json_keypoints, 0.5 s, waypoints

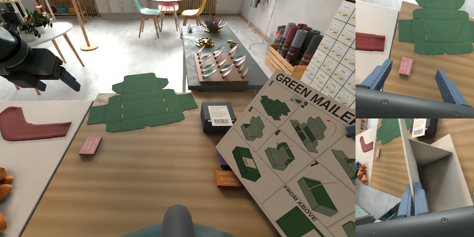R 342 -341 283, 35 60 -71, 35 -79 -50, 3. L 501 309 280, 51 -1 -86, -1 -100 0, 81. Base. Head 0 43. Camera 112 0 528, 73 0 -68, 0 -100 0
{"right": {"points": [299.0, -413.4, 368.2, 337.6, -331.8, 288.4, 345.5, -349.9, 276.9]}, "left": {"points": [440.4, 310.3, 383.1, 500.3, 258.4, 279.8, 501.8, 359.5, 279.3]}, "base": [0.0, 0.0, 0.000], "head": [0.000, 0.752]}

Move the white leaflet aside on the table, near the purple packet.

{"right": {"points": [325.4, -449.7, 359.6, 390.8, -389.7, 278.2, 391.3, -407.1, 268.3]}, "left": {"points": [440.0, 317.9, 295.6, 499.4, 265.5, 192.3, 501.9, 366.5, 191.9]}, "base": [0.0, -0.2, 0.000]}
